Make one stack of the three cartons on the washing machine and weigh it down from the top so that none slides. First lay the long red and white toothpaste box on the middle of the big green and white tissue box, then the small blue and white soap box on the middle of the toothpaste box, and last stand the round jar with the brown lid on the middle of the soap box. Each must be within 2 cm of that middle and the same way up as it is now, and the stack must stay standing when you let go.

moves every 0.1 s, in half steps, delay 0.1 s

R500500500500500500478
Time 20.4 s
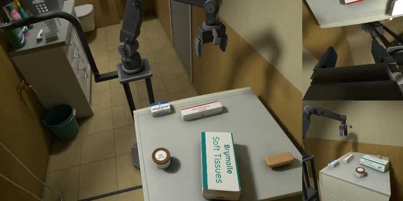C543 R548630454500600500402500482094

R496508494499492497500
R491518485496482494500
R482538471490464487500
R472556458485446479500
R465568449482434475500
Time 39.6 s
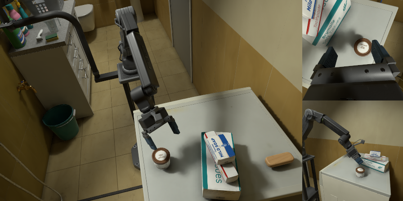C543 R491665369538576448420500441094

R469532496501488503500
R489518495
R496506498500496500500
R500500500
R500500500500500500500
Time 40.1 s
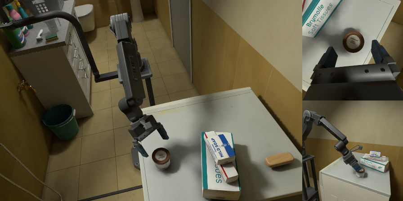C543 R483672369543577452426500433094

hold
hold
R507512494
R513524484
R521538476
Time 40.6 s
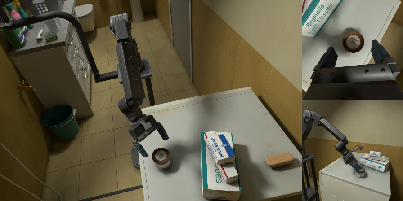C543 R483673368543577452426500433094

R525544471500500500487
R523542475
R517530481
R508514490
hold
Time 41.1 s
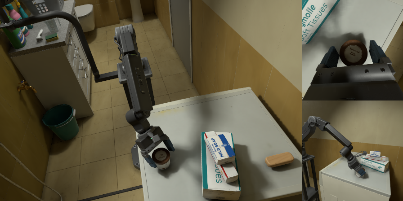C543 R489682362543577453426500433081

hold
R500500500500500500484
hold
hold
hold
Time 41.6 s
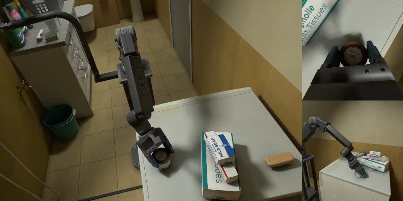C543 R489683362543577453426500433071

R500498500
R500484500500502500500
R502464501500504500500
R508434497500508500500
R518412494500512500500
R534400492500514500500
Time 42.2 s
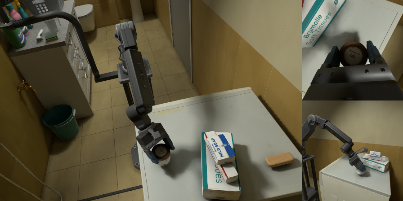C543 R490676362542577452424500435070

R550402490500514500500
R566410486500514500500
R577420482498516499500
R586432481498516499500
R593442480500516500500
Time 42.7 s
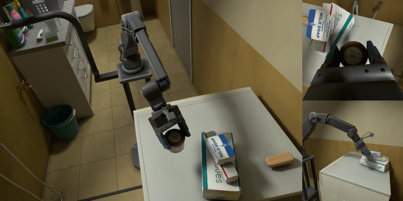C543 R506650358534577446416500446070

R599452480500516500500
R602462479498516499500
R600476479499514497500
R593488480501512498500
R569504485500510500500
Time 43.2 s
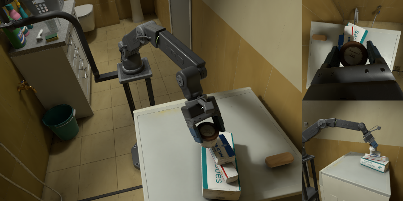C543 R531641353527577442409500458070

R545512491498508499500
R519510495
hold
R500498500
hold
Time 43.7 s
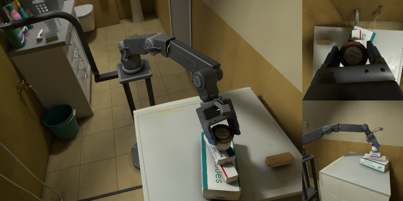C543 R539643351524577440407500462070

hold
R501508498
R501518498
R501520498
R500514500
R500510500
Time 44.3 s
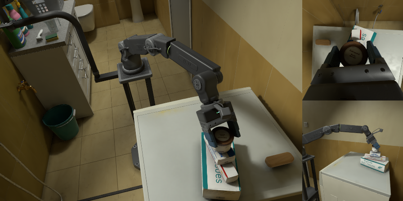C543 R540646351524577440407500462070

R500508500500500500522
hold
R500504500
hold
hold
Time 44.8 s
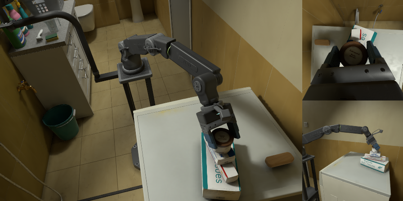C543 R540647351524577440407500462071

hold
hold
hold
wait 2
R496488509
R492474520
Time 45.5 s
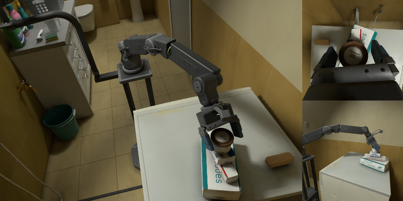C543 R540647351524577441407500462092

R485456535
R477448549
R468440562
R461442573
R459448574
